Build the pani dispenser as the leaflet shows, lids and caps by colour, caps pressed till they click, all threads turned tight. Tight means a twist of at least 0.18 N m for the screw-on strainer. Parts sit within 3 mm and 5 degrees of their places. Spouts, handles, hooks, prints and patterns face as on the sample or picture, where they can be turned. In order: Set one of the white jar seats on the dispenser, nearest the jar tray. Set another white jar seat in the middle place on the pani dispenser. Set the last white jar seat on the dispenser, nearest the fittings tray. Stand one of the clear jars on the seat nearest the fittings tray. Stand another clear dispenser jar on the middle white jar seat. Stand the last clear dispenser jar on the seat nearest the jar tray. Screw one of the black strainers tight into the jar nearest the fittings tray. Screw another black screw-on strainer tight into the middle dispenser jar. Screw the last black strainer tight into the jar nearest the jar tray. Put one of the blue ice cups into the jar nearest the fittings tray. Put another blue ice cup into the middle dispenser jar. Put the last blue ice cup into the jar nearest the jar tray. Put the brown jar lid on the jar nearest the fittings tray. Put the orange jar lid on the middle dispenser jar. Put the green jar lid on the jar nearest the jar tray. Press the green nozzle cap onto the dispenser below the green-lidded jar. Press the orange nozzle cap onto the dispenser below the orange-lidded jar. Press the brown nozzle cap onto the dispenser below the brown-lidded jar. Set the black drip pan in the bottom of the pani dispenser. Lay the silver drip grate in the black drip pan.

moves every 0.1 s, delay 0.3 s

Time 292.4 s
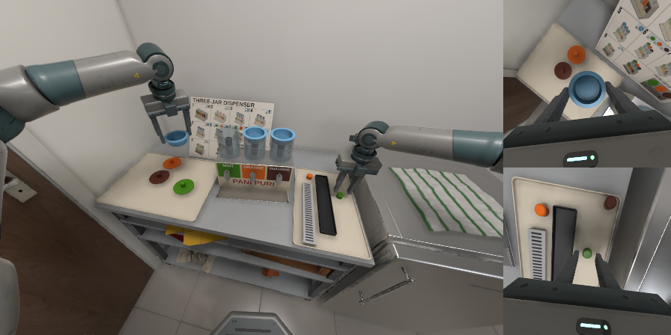C542 R591633367500600500598500479040e642545302 L428584397485597521582500557089e375528325 E502542

L563476496
L565488496
L563499495501501499500
L551504496
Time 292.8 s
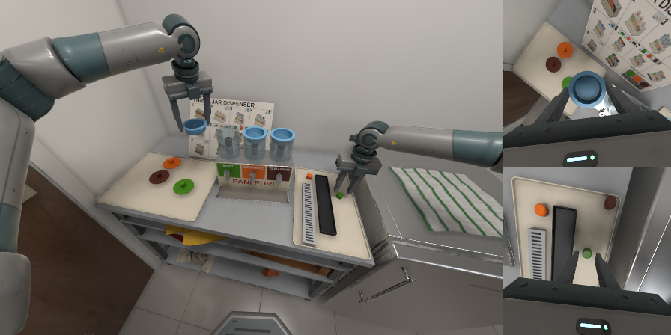C542 R591634367500600500598500479040e641545302 L449571395485597521582501557089e390520332 E502542

L535505497
L518503498
hold
hold
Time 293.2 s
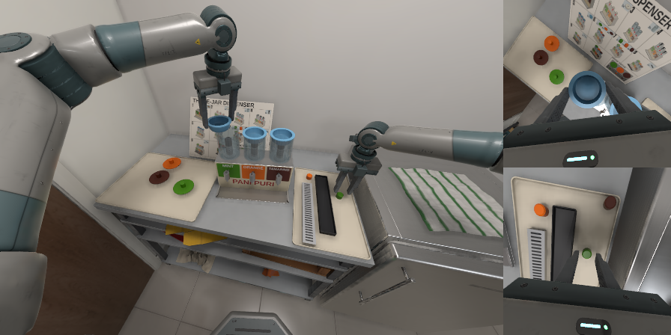C542 R591634367500600500598500479040e641545302 L470570394485597521583500556089e407517338 E502542

hold
hold
hold
L498499499
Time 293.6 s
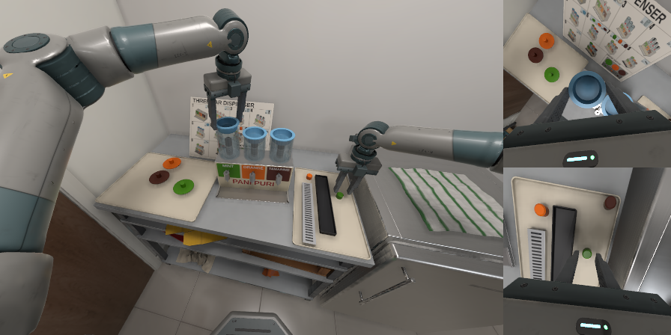C542 R591634367500600500598500479040e641545302 L475571394486597522583500556089e410517339 E502542

L497499499
hold
hold
hold
hold
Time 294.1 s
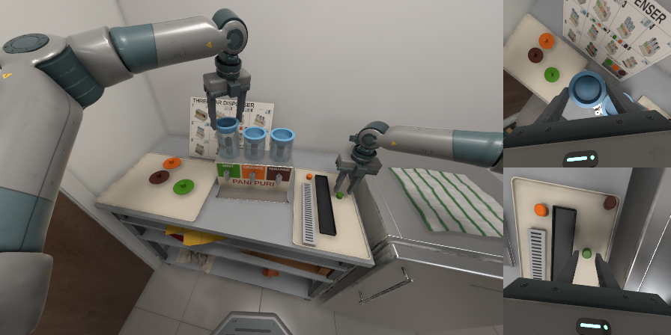C542 R591634367500600500598500479040e641545302 L475571394486597522583500556089e410517339 E502542

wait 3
L499501498
L499502498
L499505498
L499507498
L499510499
L499511499
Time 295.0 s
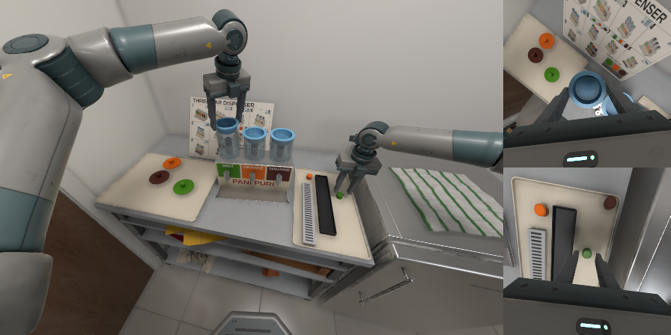C542 R591634367500600500598500479040e641545302 L475571394486597522583500556089e410517339 E502542

L499512499
L499511498
L499511498
L499509499
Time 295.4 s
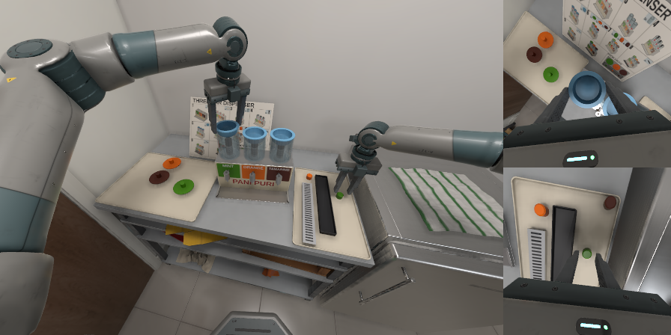C542 R591634367500600500598500479040e641545302 L475574394486597522583500556089e409519340 E502542

L499506499
hold
hold
L499500499500500500513
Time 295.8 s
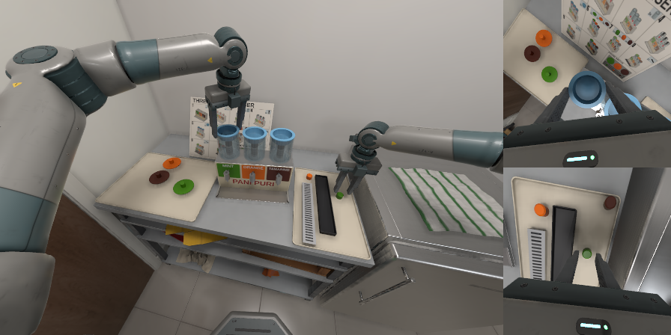C542 R591634367500600500598500479040e641545302 L475579394486597522583500556089e409521340 E502542

hold
hold
L499499499500500500500
hold
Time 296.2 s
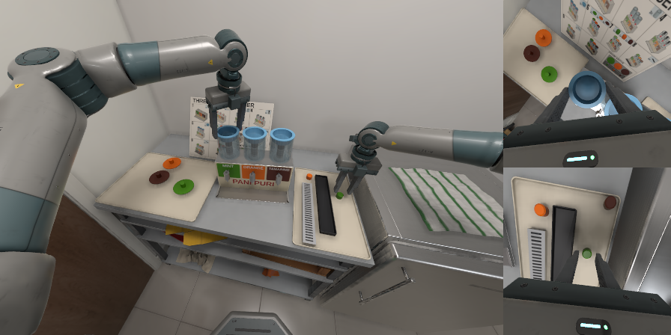C542 R591634367500600500598500479040e641545302 L475579394486597522583500556102e409522340 E502542

hold
L499491499
L497481499500500500493
L490467501499501499500
L480459503497501498485
L462466506495501496500
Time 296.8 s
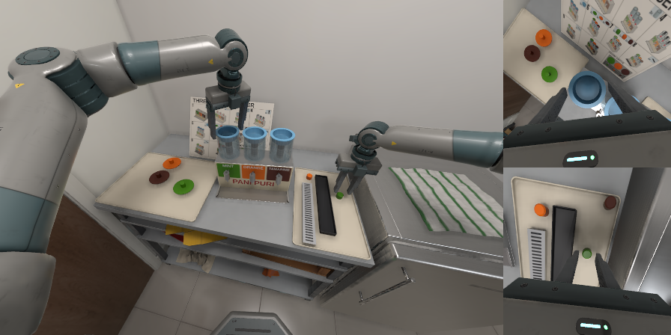C542 R591634367500600500598500479040e641545302 L475578394485597521583500556101e409521340 E502542

L448481507494502496491
L438502506493502496500
L437516504494502496493e458516488
L442529502495501497500
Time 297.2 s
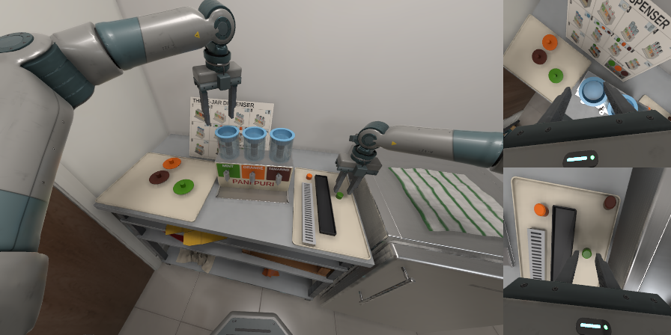C542 R591634367500600500598500479040e641545302 L467566396488598518583500555071e406517338 E502542

L446537501496501498494
L449542499497501498500
L449544500497501498495
L449544499497501498500
